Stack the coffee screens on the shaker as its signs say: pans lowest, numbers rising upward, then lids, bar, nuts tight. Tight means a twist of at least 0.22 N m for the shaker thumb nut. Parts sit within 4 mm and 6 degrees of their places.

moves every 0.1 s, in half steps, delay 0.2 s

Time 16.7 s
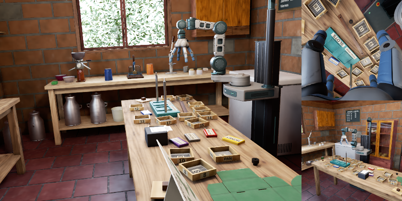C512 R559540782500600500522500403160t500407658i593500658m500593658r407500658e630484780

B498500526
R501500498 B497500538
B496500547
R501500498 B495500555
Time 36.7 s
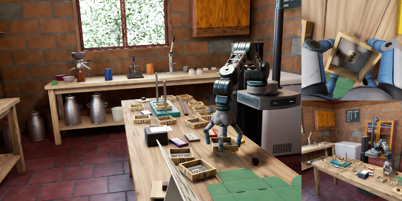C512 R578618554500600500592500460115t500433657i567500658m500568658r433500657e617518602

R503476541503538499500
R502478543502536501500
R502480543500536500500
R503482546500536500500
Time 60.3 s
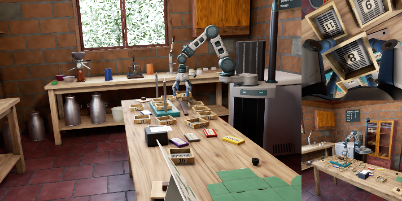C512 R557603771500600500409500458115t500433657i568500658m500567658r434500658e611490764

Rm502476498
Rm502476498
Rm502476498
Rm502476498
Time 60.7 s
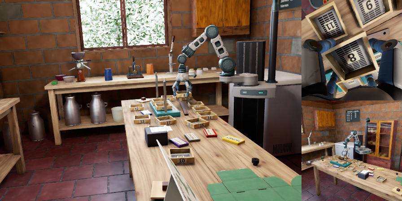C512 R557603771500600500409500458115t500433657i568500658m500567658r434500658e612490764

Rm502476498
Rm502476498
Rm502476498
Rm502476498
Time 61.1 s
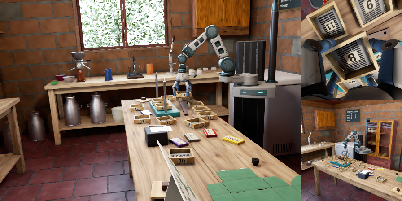C512 R557603772500600500409500458115t500433657i568500658m500567658r434500658e612490764

Rm502476498 B500500500
R493500502m502476498
R484498505m502476498
R469498511m502476498
R454498516500498500500m502476498
R435500522m502476498
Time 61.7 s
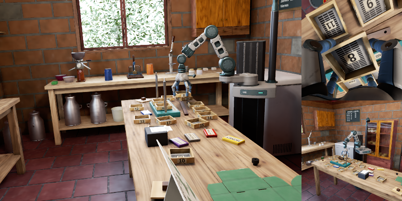C512 R556603772500600500409500459115t500433657i568500658m500567658r434500658e610491765

R419500527m502476498
R407498532499498502500m502476498
R400498533m502476498
R397500537499498502500m502476498
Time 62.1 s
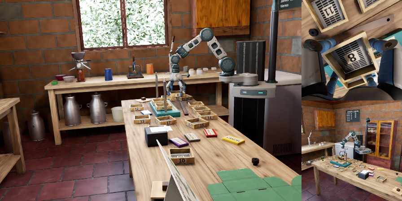C512 R543603777500600500409500458115t500433657i568500658m500567658r434500658e602496768

R395502534501498503500m502476498
R409508532501498503500m502476498
R427516528m502476498
R453524520m502475498
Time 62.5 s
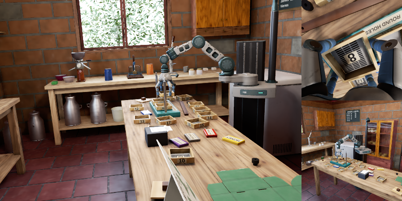C512 R522603784500600500410500456115t500433657i568500658m500567658r434500658e588510773

R475526511m502476498
R491518501m502476498
Rm502476498
R500500500m502475498
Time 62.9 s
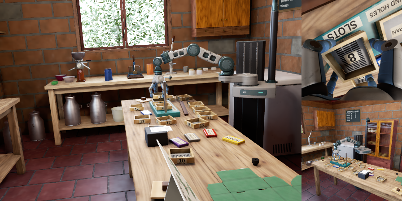C512 R512608789500600500410500456115t500433657i568500658m500567658r434500658e580523777

R500498500500500500500m502475498
Rm502476498
Rm502476498
R500502500m502476498
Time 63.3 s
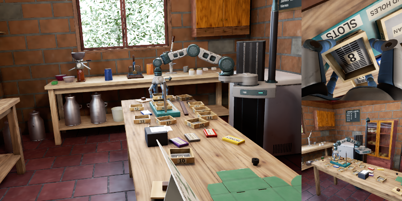C512 R512609789500600500410500456115t500433657i568500658m500567658r434500658e580523777

R502508501m502475498
R502514501m502475498
R502514501m502475498
R500512500m502476498
R500512500m502476498
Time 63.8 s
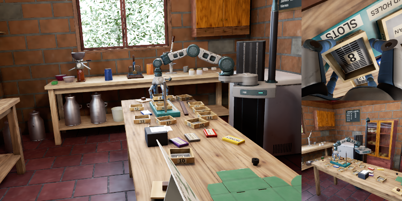C512 R512610789500600500410500456115t500433657i568500658m500567658r434500658e580524777

R500510500m502475498
Rm502475498
Rm503475498
Rm503475498
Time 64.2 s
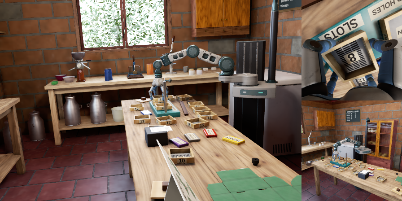C512 R512613789500600500410500456115t500433657i568500658m500567658r434500658e579525777

Rm503476498
Rt500513500i479500499m502479499r521500499
Rt500506500i491500500m501491500r509500500
R500498500t500499500i501500500m500501500r499500500
Rt500497500i503500500m500503500r497500500
Rt500495500i504500500m500504500r495500500
R500492500t500485500i514500500m500514500r486500500
R503484499t500487500i512500500m500512500
R510472491500498500500t500492500
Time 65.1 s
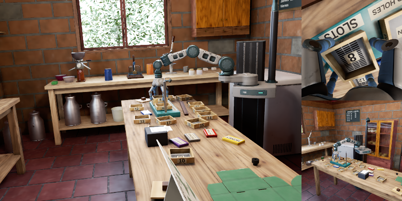C512 R512613789500600500410500456123t500429657i571500658m500571658r430500658e579525777

R519462481i503500500
R538462462r499500500
R556470447
R569480433
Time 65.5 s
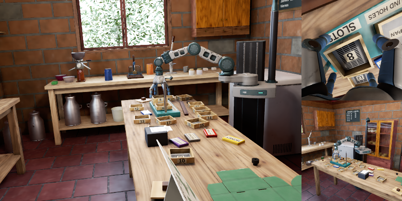C512 R514607786499600500411499455145t500418658i582500658m500582658r418500658e581520776

R576488425
R580496422
R582500420
R580506422499498497500
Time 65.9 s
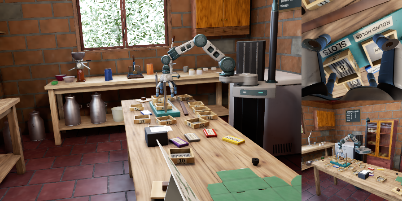C512 R528603772499600500411499455145t500418658i582500658m500582658r418500658e591505767

R580510422
R580512422501498498500
R580514422501498498500e542476464
R578516421
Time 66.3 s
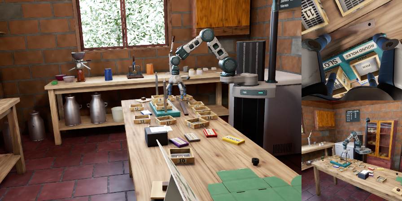C512 R545605755499600500411499454145t500418658i582500658m500582658r418500658e601496757

R576518425
R578520421498498499500
R578522421
R577522423501498498500
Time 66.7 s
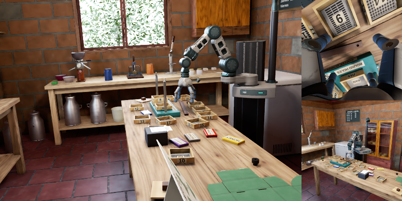C512 R560608739499600500411500454145t500418658i582500658m500582658r418500658e610492748

R577522423501498498500
R575524422
R574526426500498500500
R564528435
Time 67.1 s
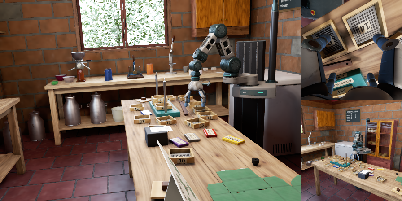C512 R576613722500600500412500452145t500418658i582500658m500582658r418500658e617490738

R555532445498498499500
R536532464
R517530481
R506520494
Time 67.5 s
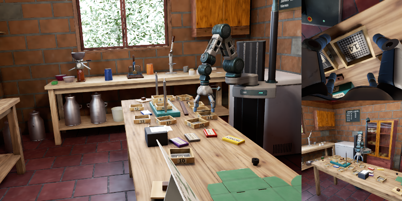C512 R589619709500600500413500451145t500418658i582500658m500582658r418500658e620491728

R503508499
hold
hold
hold
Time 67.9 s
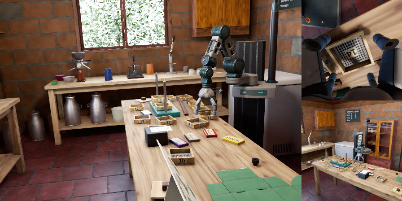C512 R590623707500600500413500451145t500418658i582500658m500582658r418500658e618493724

R500522500t500509500i492500500m500491500r509500500
R500540500t500512500i489500500m500488500r511500500
R500540500t500511500i489500500m500489500r511500500
R498524499t500510500i490500500m500489500r511500500
R500510500t500505500i491500500m500496500r504500500
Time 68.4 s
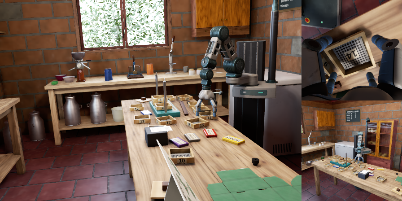C512 R590627707500600500413500451131t500425658i577500658m500576658r424500658e615495722

R500504500t500499500i496500500m500501500r504500500
Rt500503500i497500500m500495500r504500500
Rt500510500i488500500m500484500r515500500
Rt500517499i477500499m500475499r524500499
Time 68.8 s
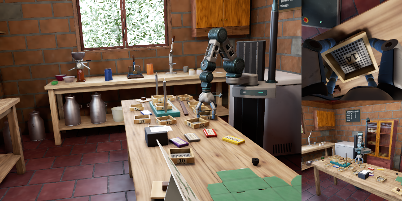C512 R590630707500600500413500451120t500432658i569500658m500570658r431500658e612497721

R500498500t500517499i474500498m500473498r527500498
R500496500i475500499
R500492500
R499486502
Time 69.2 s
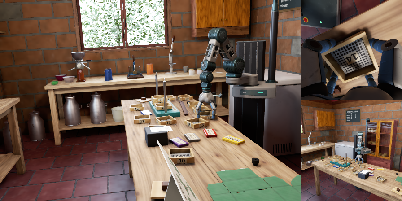C512 R590630707500600500413500451115t500434657i567500658m500568658r433500658e612497721

R497476503
R491460508
R478446516
R462436529500502500500
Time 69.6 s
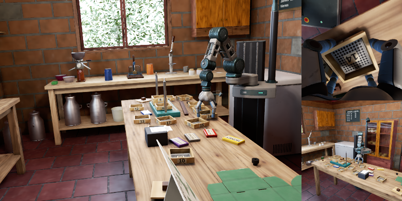C512 R590627707500600500413500451115t500434657i567500658m500568657r433500658e614495722

R445438544
R429446554500504500500
R420460561
R415470564502504501500
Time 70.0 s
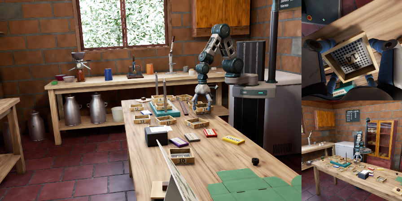C512 R583615713500600499412499452115t500434657i567500658m500568657r433500658e620490731

R414478566
R412484565500504500500
R410488564500504500500
R408488564
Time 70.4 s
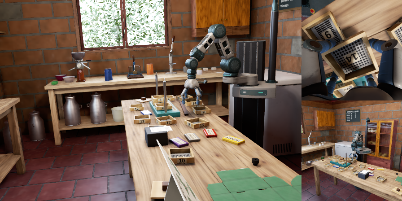C512 R566608727500600500411500454115t500434657i567500658m500568657r433500658e614491740

R406490559
R404490552499502502500
R399492542
R397494530
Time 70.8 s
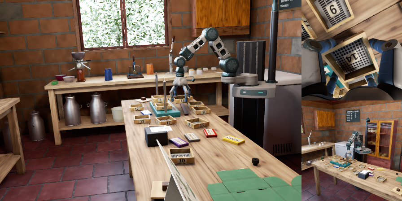C512 R547606740500600500410500455115t500434657i567500658m500568657r433500658e603496748

R401498517
R413506508
R436514501501498503500
R462522500
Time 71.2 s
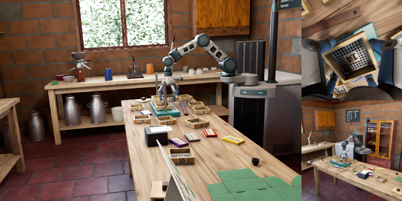C512 R527605748501600500410501456115t500434657i567500658m500568657r433500658e590507752

R481520500
R494510500
hold
hold
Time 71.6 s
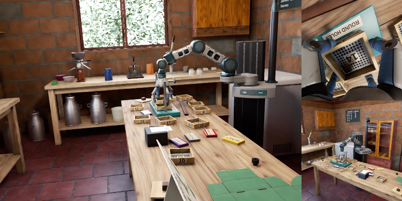C512 R517609748501600500410501455115t500434657i567500658m500568657r433500658e584516753

hold
hold
R503506499
R503514499
R503516499
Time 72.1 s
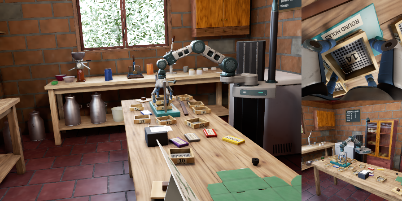C512 R517609748500600500410500455115t500434657i567500658m500568657r433500658e584516753

R502514501
R500512500
R500510500
R500506500
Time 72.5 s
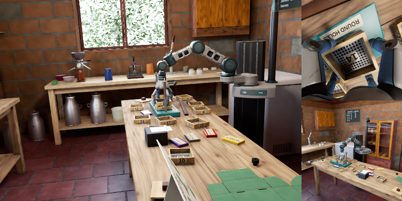C512 R517612748500600500410500455115t500434657i567500658m500568657r433500658e583517752

hold
hold
Rt500508500i488500500m500487500r513500500
R500498500t500500501i499500500m500501500r499500500
Rt500498500i502500500m500502500r498500500
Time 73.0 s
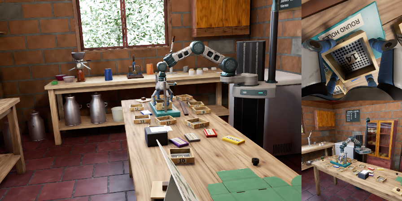C512 R517613748500600500410500455116t500433657i567500658m500568657r433500658e583517753

R500496500t500496500i504500500m500504500r496500500
R502490501t500489500i510500500m500510500r490500500
R504482499t500485500i516500500m500514500r486500500
R515470499t500489500i511500500m500510500r489500500
R531460496t500496500i505500500r495500500
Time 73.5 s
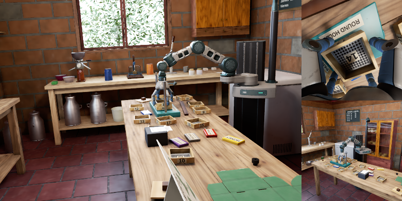C512 R518612748500600500410500456130t500425658i574500658m500575658r426500658e583517753

R558462492500502500500m500501500
R582474488
R599488477
R603500465501498498500
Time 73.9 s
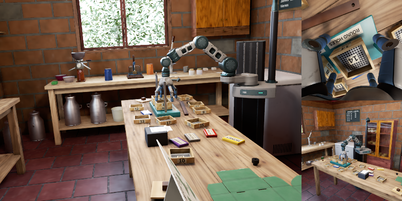C512 R526605747499600500410499456145t500418658i582500658m500582658r418500658e589508752

R597510446501494498500
R585514430501492498500
R570516414499490497500
R556518403499488497500
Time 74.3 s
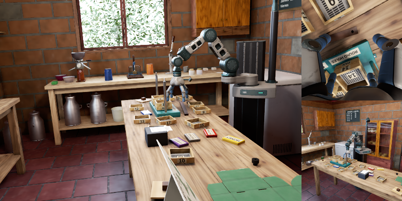C512 R546605738499600500411499454145t500418658i582500658m500582658r418500658e602497747

R544518397501486498500
R534518393501486498500
R531518392500486500500
R529518391500486500500
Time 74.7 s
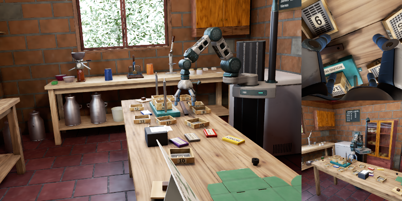C512 R557609717500600500416500446145t500418658i582500658m500582658r418500658e608495736

R527518391500486500500
R523518389498484499500
R522520393498484499500
R523522396500486500500
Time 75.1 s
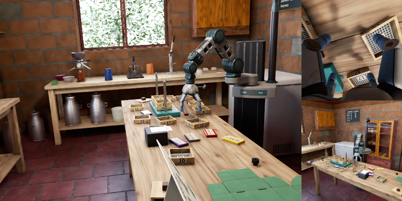C512 R562613694500600501421500438145t500418658i582500658m500582658r418500658e609499722

R518526409499488502500
R515530425499490502500
R509530455497494501500
R506528477
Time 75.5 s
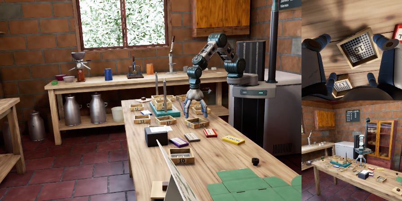C512 R566618674500600501428500431145t500418658i582500658m500582658r418500658e609505709

R503518492
R499506497
hold
hold
